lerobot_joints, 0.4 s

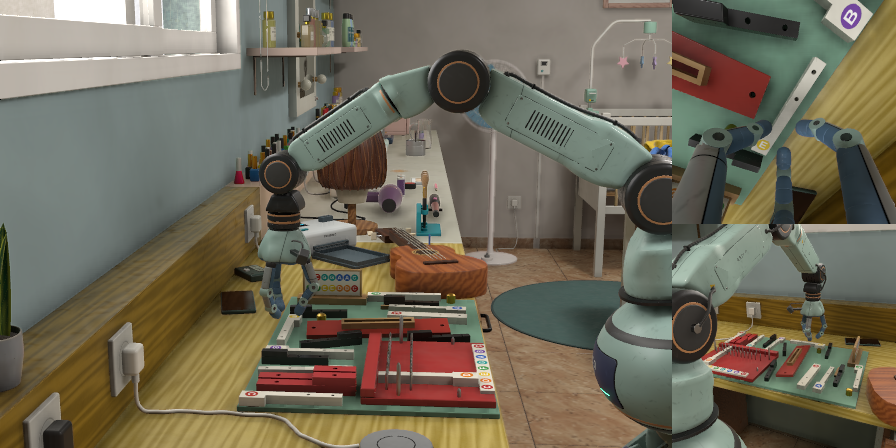R joints 6 44 69 2 56 -6, 597 -68 53, 1 0 -100, 100 -2 1, 32, tips 0 -24 147, 21 12 147, -21 12 147. Torso joints 196. Base. Camera 371 1483 521, 8 -98 -20, -100 -8 -1
{"j1.pos": 6.3, "j2.pos": 44.5, "j3.pos": 68.8, "j4.pos": 1.6, "j5.pos": 55.9, "j6.pos": -6.2, "grip.pos": 23, "thumb_x.pos": 0.0, "thumb_y.pos": -24.4, "thumb_z.pos": 146.6, "index_x.pos": 20.9, "index_y.pos": 11.9, "index_z.pos": 146.5, "middle_x.pos": -20.9, "middle_y.pos": 11.8, "middle_z.pos": 146.7, "t1.pos": 196.2, "forward.pos": 0.0, "left.pos": 0.0, "turn_left.pos": 0.0}

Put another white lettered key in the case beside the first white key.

{"j1.pos": 6.2, "j2.pos": 44.5, "j3.pos": 69.1, "j4.pos": 1.6, "j5.pos": 55.7, "j6.pos": -6.1, "grip.pos": 23, "thumb_x.pos": 0.0, "thumb_y.pos": -24.8, "thumb_z.pos": 146.2, "index_x.pos": 21.2, "index_y.pos": 12.0, "index_z.pos": 146.6, "middle_x.pos": -21.2, "middle_y.pos": 11.9, "middle_z.pos": 146.8, "t1.pos": 196.2, "forward.pos": 0.0, "left.pos": 0.0, "turn_left.pos": 0.0}
